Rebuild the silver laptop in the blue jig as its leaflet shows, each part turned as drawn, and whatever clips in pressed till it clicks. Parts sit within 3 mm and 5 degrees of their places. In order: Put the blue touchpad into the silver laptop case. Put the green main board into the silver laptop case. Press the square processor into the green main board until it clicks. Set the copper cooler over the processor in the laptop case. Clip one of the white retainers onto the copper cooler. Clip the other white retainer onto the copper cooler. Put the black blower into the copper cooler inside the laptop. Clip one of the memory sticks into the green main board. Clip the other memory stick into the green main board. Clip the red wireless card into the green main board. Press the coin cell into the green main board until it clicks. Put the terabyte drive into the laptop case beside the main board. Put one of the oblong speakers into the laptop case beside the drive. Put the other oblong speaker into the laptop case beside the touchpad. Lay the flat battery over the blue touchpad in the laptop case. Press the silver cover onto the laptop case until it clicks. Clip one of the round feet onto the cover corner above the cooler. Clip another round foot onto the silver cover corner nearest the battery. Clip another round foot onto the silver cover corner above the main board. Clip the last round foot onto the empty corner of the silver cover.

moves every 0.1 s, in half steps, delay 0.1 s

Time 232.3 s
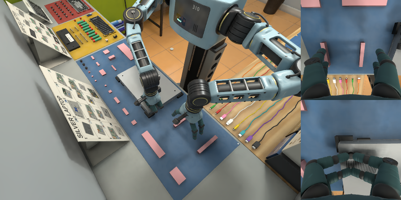C556 R501683358505600504441500580006t519489609i519511609m481505607r481494607e481609428 L537663324500600500441500581112t519566631i519434631m481434631r481566631e613594328

Ri500488491
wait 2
R500494504t500504497i500494495m500496497r500504497
R500496504t500501500i500500499m500501500r500501500
Rt500498500i500502500m500502500r500498500
Rt500495500i500505500m500504500r500496500
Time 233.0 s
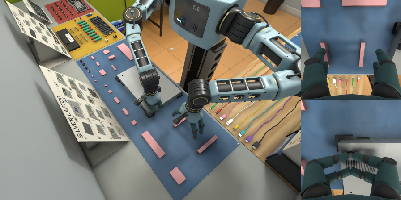C556 R501682358506600504441500580006t519489610i519511609m481506608r481494608e480609429 L538663324500600500441500581112t519566631i519434631m481434631r481566631e613594328

R501498503m500504499r500495499
R501496503t500497500m500506501r500493501
R501492503m500506501
R501488503
R500482504
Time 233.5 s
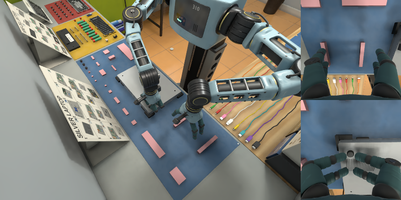C556 R501681358506600504441500581015t519484610i519515610m481513608r481487608e480608429 L538663324500600500441500581112t519566631i519434631m481434631r481566631e613594328

R495476508t500501499i500500499
R477472521
R455474538r500499500
R425480562
R402490580
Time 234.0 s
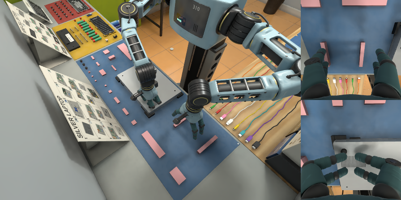C556 R496676362505600504441500580014t519485609i519515609m481515609r481485609e475605432 L538663324500600500441500581112t519566631i519434631m481434631r481566631e613594328

R385496593e418482588
R379498598e426480595
R376500602
R376500602
R376500602
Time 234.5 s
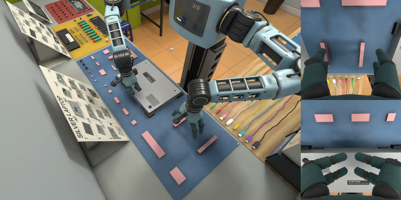C556 R470676382506600503441501580014t519485609i519515609m481515609r481485609e458601451 L538663324500600500441500581112t519566631i519434631m481434631r481566631e613593328

R376500602
R376500602
R378500600
R376498599
R376498599
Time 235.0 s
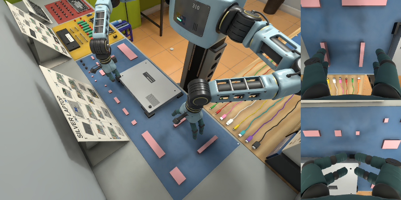C556 R443676404506600503441501580014t519485609i519515609m481515609r481485609e450600473 L538663324500600500441500581112t519566631i519434631m481434631r481566631e613593328

R378500600
R378500600
R378500600
R382502596
R397512584
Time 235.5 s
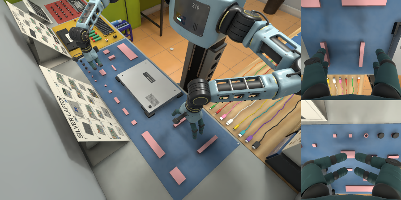C556 R415676425506600504441501580014t519485609i519515609m481515609r481485609e448601487 L537663324500600500441500581112t519566631i519434631m481434631r481566631e613593328

R417524568
R447526542
R472520522
hold
R501504503
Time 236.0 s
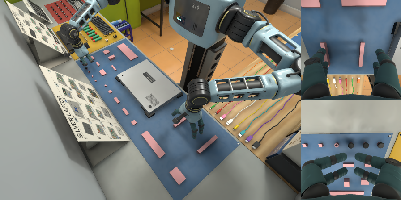C556 R401680437506600504441501581014t519485609i519515609m481515609r481485609e449604488 L537663324500600499441500581112t519566631i519434631m481434631r481566631e613593328

hold
hold
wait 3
R503498499
R504498498
hold
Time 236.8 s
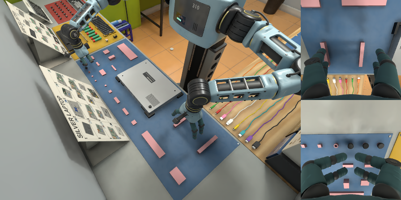C556 R401681437506600504441500580014t519485609i519515609m481515609r481485609e449604488 L537663324500600500441500581112t519566631i519434631m481434631r481566631e613593328

hold
hold
R497508501
R496516500
R496524500
R499528502
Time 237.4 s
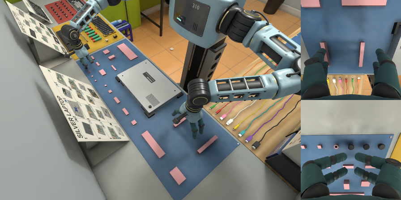C556 R401682436506600504441500581014t519485609i519515609m481515609r481485609e449605487 L537663324500600499441500581112t519566631i519434631m481434631r481566631e613593328

R501530503
R502528501501500503500
R502524501
R502516501
hold
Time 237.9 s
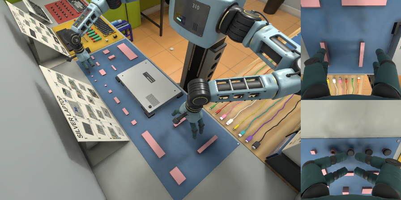C556 R400688436505600504441500580014t519485609i519515609m481515609r481485609e449608484 L537663324500600499441500581112t519566631i519434631m481434631r481566631e613593328

hold
hold
R501500503t500505500i500495500m500495500r500505500
hold
R502502501t500505500
Rt500501500i500495500m500495500r500505500
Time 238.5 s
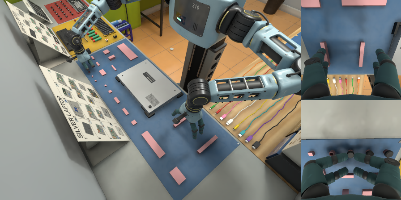C556 R400689436505600504441499580008t519488609i519512609m481512609r481488609e449608484 L537663324500600500441500581112t519566631i519434631m481434631r481566631e613593328

Rt500499500i500500501m500495500r500505500
Rr500505500
Rt500501499i500499499m500499500r500501500
R502500501t500503498i500496497m500498498r500502498
R503494502i500495497r500502497
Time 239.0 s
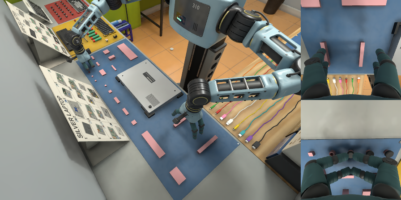C556 R400690436505600504441499580006t519488609i519511609m481507609r481493609e449608484 L538663324500600500441500581112t519566631i519434631m481434631r481566631e613593328

R503490502
R501488503t500504498m500497498r500502498
R502484501i500494497m500497498r500503498
R502470501i500494496
R507456500t500505497i500493495m500496497r500504497e496472510
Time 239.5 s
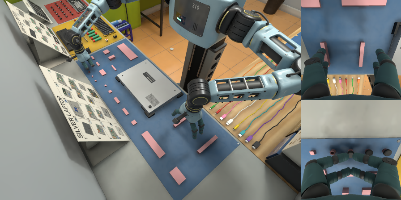C556 R400688436505600504441499580006t519489609i519511609m481506608r481493608e449607485 L537663324500600500441500581112t519566631i519434631m481434631r481566631e613593328

R522442495
R542438486i500491494m500495496r500505496
R576448473
R606462460t500506496i500490493m500494496r500506496
R627478453
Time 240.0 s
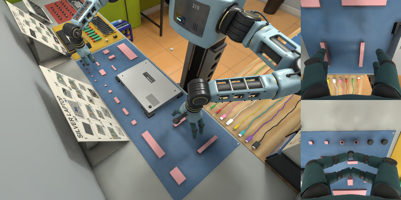C556 R407677434504600504441499580006t519489609i519511609m481506607r481494607e449600490 L537663324500600500441500581112t519566631i519434631m481434631r481566631e613593328

R637490447
R642498448
R643500446
R643500446
R643500446e497496453
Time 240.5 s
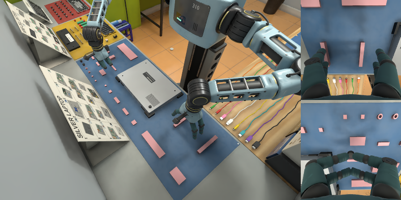C556 R436674422504600505441499580006t519489609i519511609m481506607r481494607e449598492 L537663324500600500441500581112t519566631i519434631m481434631r481566631e613593328

R646500445
R646500445499500497500
R646500445
R645502447
R643500446
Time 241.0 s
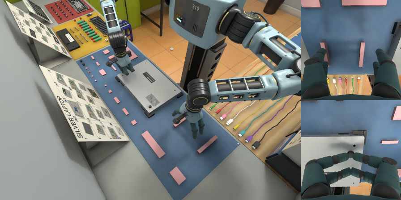C556 R467674410504600505441499581006t519489609i519511609m481506607r481494607e449598479 L538663324500600500441500581112t519566631i519434631m481434631r481566631e613594328

R643500446
R643500446
R643500446
R642500448e554508392
R642500448e566512392 Le497492498
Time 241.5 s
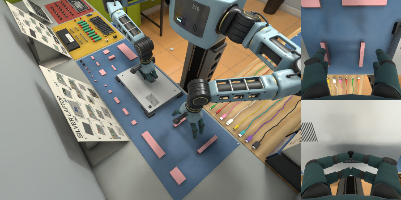C556 R498675398504600505441499581006t519489609i519511609m481506607r481494607e455601457 L538663324500600500441500581112t519566631i519434631m481434631r481566631e613594328

R641502449e577514397
R635506451
R617516458
R592526466
R558526480
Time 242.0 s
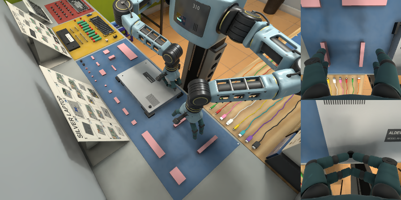C556 R528676386504600505441498580006t519489609i519511609m481506607r481494607e471604435 L538663324500600500441500581112t519566631i519434631m481434631r481566631e613593328

R530522490
hold
hold
hold
hold
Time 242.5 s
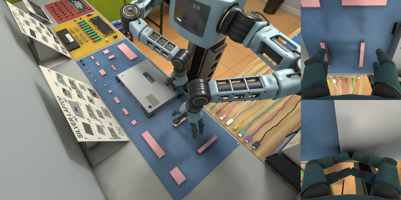C556 R535680383505600505441499581006t519489609i519511609m481506607r481494607e477607430 L538663324500600500441500581112t519566631i519434631m481434631r481566631e613593328

hold
hold
hold
R500500504
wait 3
R499502502
R497504501501500498500
R497506501
R499506502
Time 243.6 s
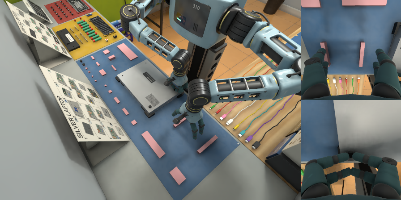C556 R535681383505600505441499581006t519489609i519511609m481506607r481494607e477607431 L538663324500600500441500581112t519566631i519434631m481434631r481566631e613593328

R501508503
R501508503
hold
R499508502
hold
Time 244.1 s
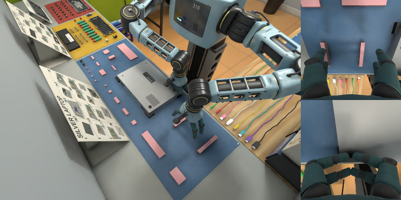C556 R535682383506600505441500580006t519489609i519511609m481506607r481494607e477608431 L538663324500600500441500581112t519566631i519434631m481434631r481566631e613593328

hold
R500508504
hold
hold
R501504506
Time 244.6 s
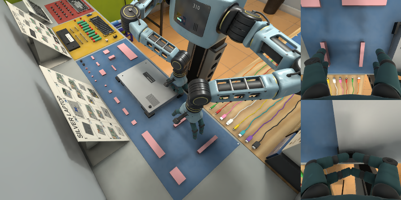C556 R535682383505600504441500580006t519489608i519511609m481506607r481494607e477608431 L538663324500600500441500581112t519566631i519434631m481434631r481566631e613593328

hold
hold
R501502503
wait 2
R501508503i500489492m500493495r500507495
R501514503t500507496i500488491m500493494
R501518503r500508494
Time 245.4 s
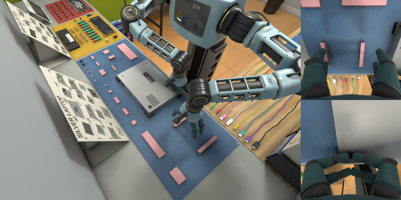C556 R535683383505600505441500581006t519489608i519511609m481505607r481494607e477608431 L538663324500600500441500581112t519566631i519434631m481434631r481566631e613593328

R501524503
R501526503t500508495i500488493
R501526506
R501528506501500498500
R501528506
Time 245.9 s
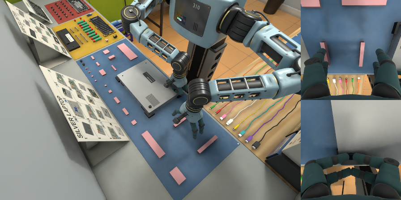C556 R535684383505600504441500581006t519489607i519511606m481505607r481495607e478609431 L538663324500600499441500581112t519566631i519434631m481434631r481566631e613593328

hold
hold
R501512506
R501500506
R501494506
R501490506
